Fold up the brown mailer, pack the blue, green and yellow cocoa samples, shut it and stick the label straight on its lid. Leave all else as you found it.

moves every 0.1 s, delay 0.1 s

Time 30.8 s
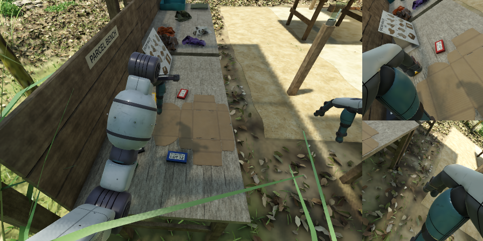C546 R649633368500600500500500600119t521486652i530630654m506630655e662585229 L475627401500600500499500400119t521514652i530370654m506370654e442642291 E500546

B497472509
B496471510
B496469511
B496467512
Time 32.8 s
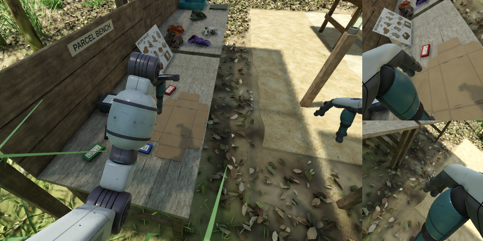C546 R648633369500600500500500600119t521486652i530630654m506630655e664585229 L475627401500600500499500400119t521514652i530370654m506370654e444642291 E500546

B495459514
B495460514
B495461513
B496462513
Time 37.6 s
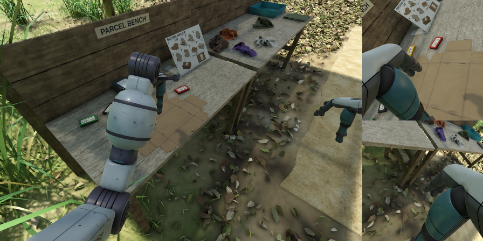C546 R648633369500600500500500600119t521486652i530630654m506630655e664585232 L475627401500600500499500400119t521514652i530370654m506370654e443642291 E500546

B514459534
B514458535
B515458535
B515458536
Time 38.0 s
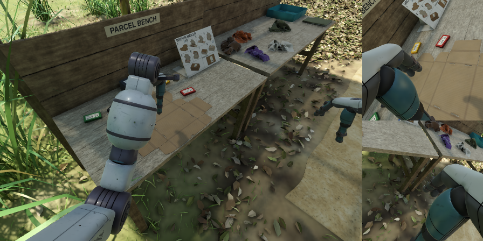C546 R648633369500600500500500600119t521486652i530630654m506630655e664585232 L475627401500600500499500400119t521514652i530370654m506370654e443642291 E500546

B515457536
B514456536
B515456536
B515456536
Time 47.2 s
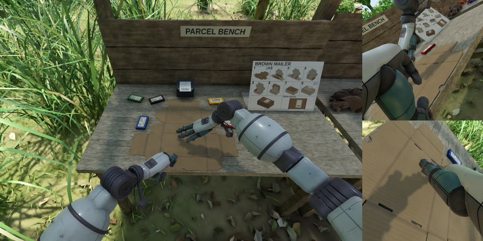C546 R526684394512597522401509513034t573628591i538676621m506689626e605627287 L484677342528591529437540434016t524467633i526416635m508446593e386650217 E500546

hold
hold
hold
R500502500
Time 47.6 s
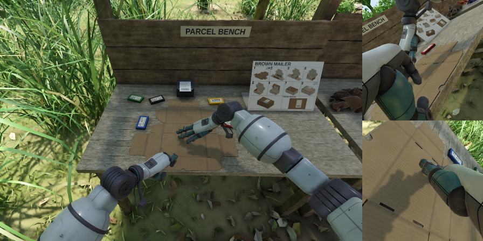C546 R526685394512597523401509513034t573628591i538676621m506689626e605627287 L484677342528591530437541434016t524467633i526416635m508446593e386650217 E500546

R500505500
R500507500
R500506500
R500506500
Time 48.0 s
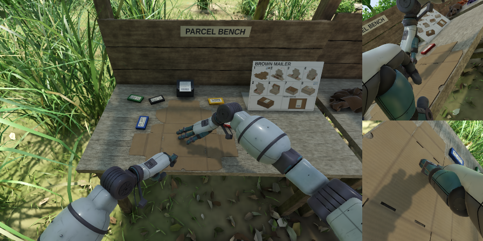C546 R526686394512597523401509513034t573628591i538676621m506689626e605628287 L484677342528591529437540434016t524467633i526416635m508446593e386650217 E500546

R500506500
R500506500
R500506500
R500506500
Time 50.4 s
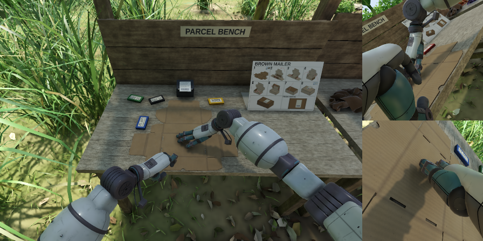C546 R526695393510597523401507513037t573628591i537679616m504691624e603631285 L484677342528591530437540434016t524467633i526416635m508446593e386650218 E500546

R499504484m504498503
R500504482i502498503m504497503
R500503482i503497504m505496504
R500503483i503496505
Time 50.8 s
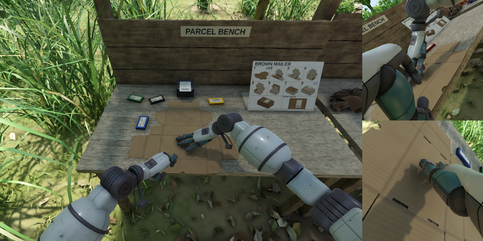C546 R526695388510597523401506514037t573628591i536679617m504691624e605632282 L484677342528591529437540434016t524467633i526416635m508446593e386650218 E500546

R500503486m505497504
Rm504496505
R501500497i504497504
R501489499i504496504m504497504
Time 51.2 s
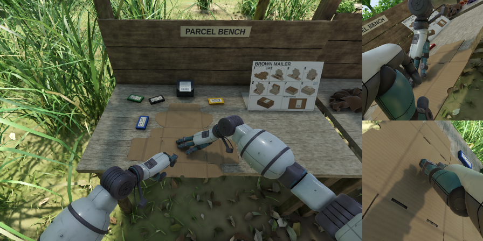C546 R525694384509597523401506514035t573628591i537678619m506690626e608632278 L484677342528591529437541434016t524467633i526416635m508446593e386650218 E500546

R497477501i504497503
R484471510i501498501m501499502
R475475515i498502498m498501498
R480487511i498502497m497502497
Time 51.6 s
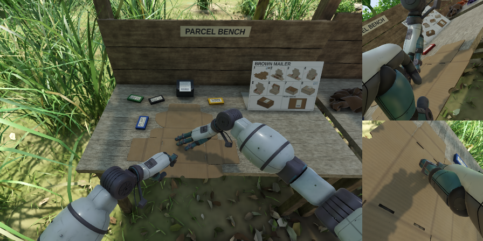C546 R520685387511597523401508513033t573628591i540675622m509688629e605630284 L484677342528591530437541434016t524467633i526416635m508446593e386650218 E500546

R493496505i498502498
hold
hold
hold
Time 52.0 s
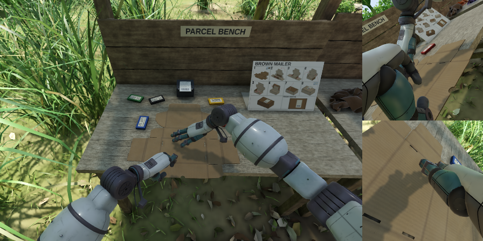C546 R519684388512597523401509513035t573628591i538677620m507689626e604630285 L484677342528591530437541434016t524467633i526416635m508446593e386650217 E500546

hold
hold
R499501500
hold
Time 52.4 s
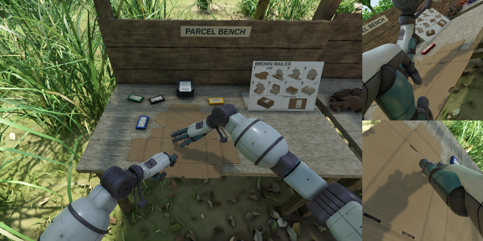C546 R519684388512597523401509513035t573628591i538677620m507689626e604630285 L484677342528591530437541434016t524467633i526416635m508446593e386650217 E500546

R500501500
L500500500
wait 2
Rt506496502i498497504m499497504
Rt524473517i493485515m498467523
Rt524437540i488472524m499402522
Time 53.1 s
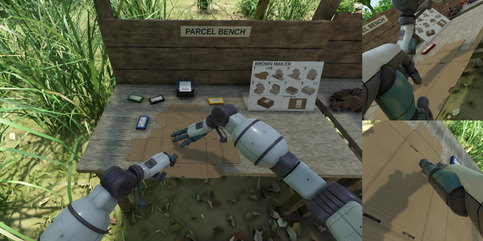C546 R519684388512597523401509513035t576626593i537676622m506688628e604630285 L484677342528591530437541434016t524467633i526416635m508446593e386650218 E500546

Rt494403556i488462526m502374477
Rt440388548i491472517m503404447
Rt427413525i495478511m503458449
Rt445452505
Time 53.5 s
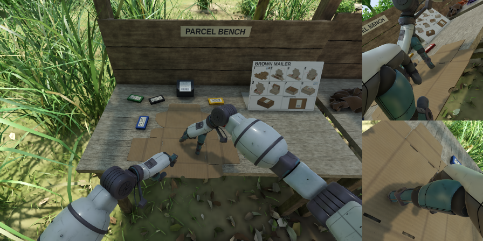C546 R519684388512597523401509513058t563520654i523638649m508558608e604630285 L484677342528591530437541434016t524467633i526416635m508446593e386650218 E500546

Rt476479496m501498492
Rt491497499i500497501m500499494
R498499498495499503500t496504500i500497501
R497499496488498507500t498509501i500494502
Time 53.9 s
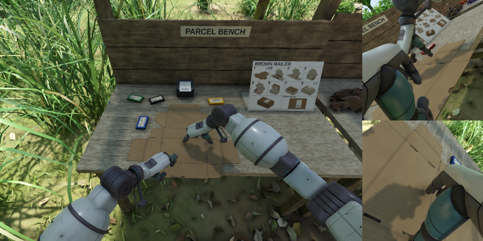C546 R519684388511597522401509513082t523489653i522627653m508554594e604630286 L484677342528591530437541434016t524467633i526416635m508446593e386650218 E500546

R496500496484498509500t499511500i499492501
R497503496484498508500t500511500i500490501
R497506497489499505500t500510500i500490500
R499507499t500510500i500491500
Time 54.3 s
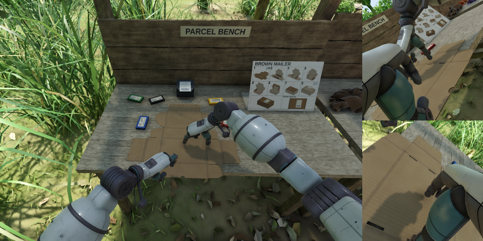C546 R517684385500600503400500509063t522502653i521617655m508554593e600629290 L484677342528591530437540434016t524467633i526416635m508446593e386650217 E500546

R500506499499500501500t500504500i500491500
R500503499t500503500i500498500
Rt500502500i500498500
Ri500498500
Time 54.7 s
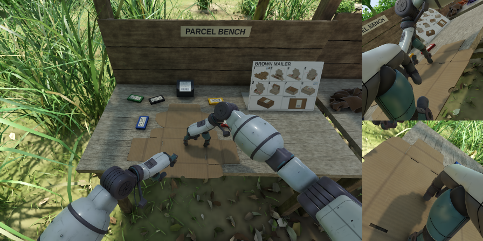C546 R516686385499600500400498509052t522508654i521608655m508554593e599629290 L484677342528591530437541434016t524467633i526416635m508446593e386650218 E500546

Ri500498500
hold
Ri500501500
Rt500509500i500494500m500500498
Rt500501500i500501500m500501500
Rt500501500
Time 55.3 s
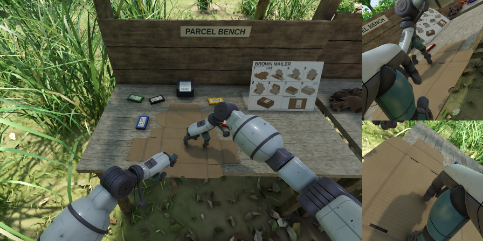C546 R516686385499600501400499509045t522514654i521605655m508554592e599629290 L484677342528591530437541434016t524467633i526416635m508446593e386650218 E500546

Rt500496499i500501499m500500501
hold
Rt500498500
hold
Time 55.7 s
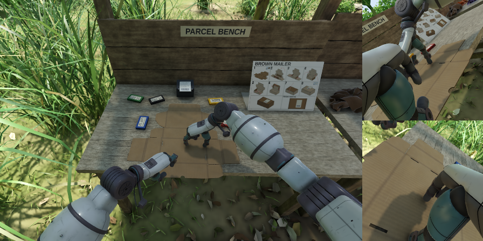C546 R516686385499600501400499509049t522510653i522605654m508554593e599629290 L484677342528591530437541434016t524467633i526416635m508446593e386650218 E500546

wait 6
R501503500
R501506500
R500508500
R499508500
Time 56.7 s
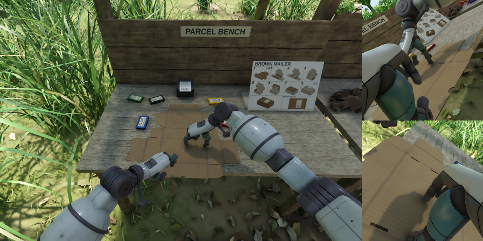C546 R517687385499600501400499509049t522510653i522605654m508554593e599630290 L484677342528591530437541434016t524467633i526416635m508446593e386650218 E500546

R500510500
R501512500t499501500
R501514500t499502500
R501515499
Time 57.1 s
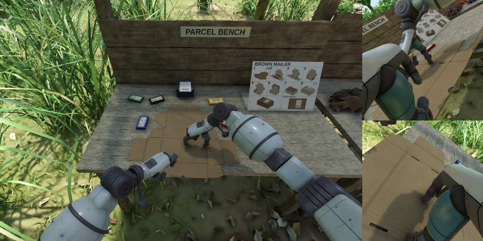C546 R516688386500600501400500509050t522509653i522605654m508554593e598630291 L484677342528591530437541434016t524467633i526416635m508446593e386650218 E500546

Rt499503500i500501501
hold
Rt499504500
R501515500
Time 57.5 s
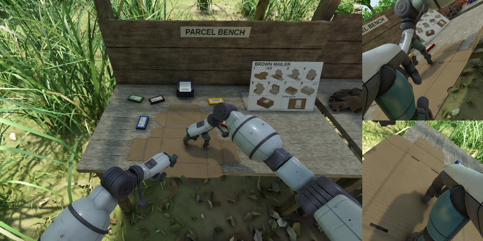C546 R516688386499600501400499509050t521509653i521605655m508554593e598630291 L484678342528591529437540434016t524467633i526416635m508446593e386650218 E500546

Ri500502500
Rt499504501
hold
Rt499505501
hold
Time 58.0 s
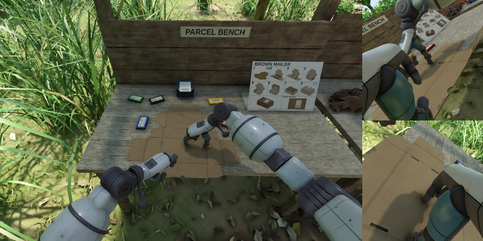C546 R516688386500600501400499509050t521509653i521605655m508554593e598630291 L484677342528591530437541434016t524467633i526416635m508446593e386650218 E500546

L501508502502500498500
Rt499505500 L501519501504500496500
Rt499505500 L500529499505500495500
L500531500506500494500
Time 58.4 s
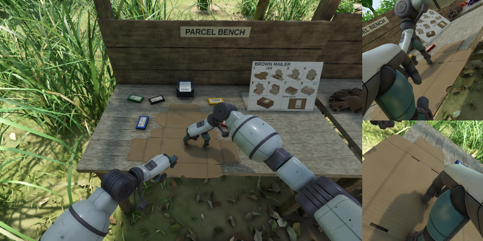C546 R516688386500600501400500509050t521510653i521605655m508554593e598630291 L484682342531589533438545435016t524467633i526416635m508446593e385649216 E500546

Rt499506500 L501531501507501494500
L501528504508501493500
Ri501502500 L502522508507500493500
L502515512506500494500
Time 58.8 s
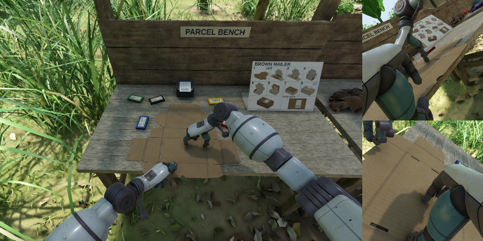C546 R516688386500600501400500509050t521510653i521605655m508554593e598630291 L485692342538584540442555440016t524467633i526416635m508446593e379646217 E500546

L503507516505500496500
L503502518
L503495514500500499500
Rt498506500 L503487509499500500500
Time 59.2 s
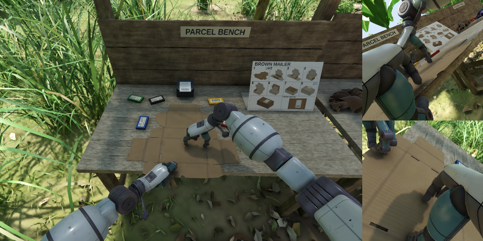C546 R517688386500600501400500509050t522510653i522606654m508554593e598630291 L487696347543578545446562444016t524467633i526416635m508446593e375644227 E500546

Ri500501500 L502481507498498502500
L501480506496496504500
Ri499501500 L500482507494494505500
Rt497507500 L499483508493493505500
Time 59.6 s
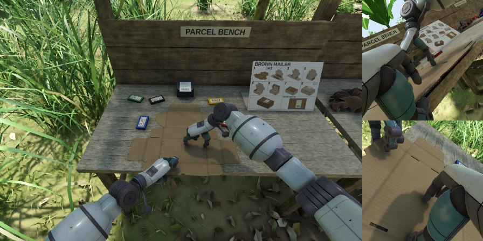C546 R517688386500600501400500509050t522510653i522605654m508554593e598630291 L487689349539581544446559440018t524469634i526416635m508446593e387651219 E500546

Ri499501501 L498485509493492505500e554524479
L497487510493491505500e554521484
R500516500 L498490510493490505500e551518489
Rt497507500 L498490511494490505500t499498498e547514495
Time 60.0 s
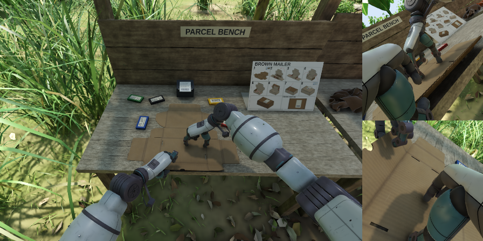C546 R516688386499600501400499509049t522511653i521606655m508554593e598630291 L486684352530587540449550429018t525469634i526416635m508446593e406659213 E500546

Ri500504500 L498492511494490505500e545512498
Rt499506500i501499500m500500499 L498491512494490504500t499497498e536510504
R500517499t499508500i501495500m500500496 L498492513494490504500e523507511
Rt500512500i502490500 L497494514493490503500t499497498e513504516
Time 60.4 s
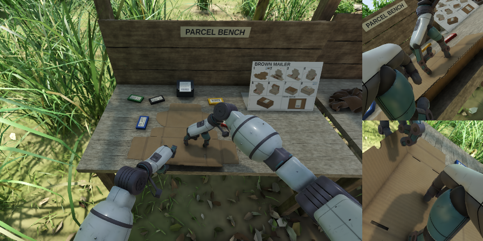C546 R516688386499600501400499510049t522511653i520606655m508554592e598630291 L485680356520591536457541420018t524469634i526416635m508446593e419662214 E500546

Rm500500496 L497493515494490503500e508502520
Rt499509500i502493500m500500496 L498495515494491503500e505501522
R501517498499499501500t499507500i502495500 L499497515493491503500e502501526
Rt498506500i501497500m501500496 L498497517493491503500t499497498e499500530
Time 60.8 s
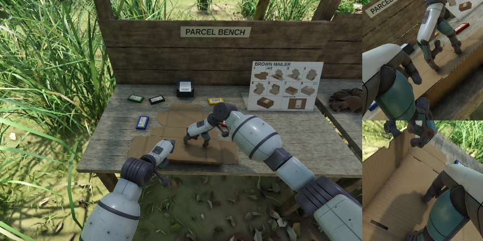C546 R516688386500600501400499510049t523511653i520605655m508554587e598630291 L484678361512594531467533412017t524468633i526416635m508446593e421663223 E500546

Rt498504500i501498500m501500496 L498498519492492503500e496498533
Rt498503500 L497500520492493503500e501498534
Rt499502500i502499500m500500501 L498502521492494502500e501497533
Rm500500503 L499506521493494502500e495495533
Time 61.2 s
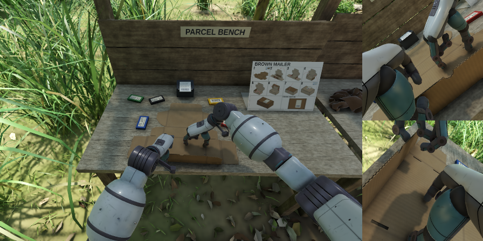C546 R516688386500600501400500509049t523511653i520606654m509554583e598630291 L483678367506597522476523406016t524467632i526416635m508446593e422662235 E500546

Rt499502500m499500504 L499507521495496501500t499498500e492494529
Rm500500504 L499509519
Rt498501501 L499510517
Rm500500503 L500511517t499499500
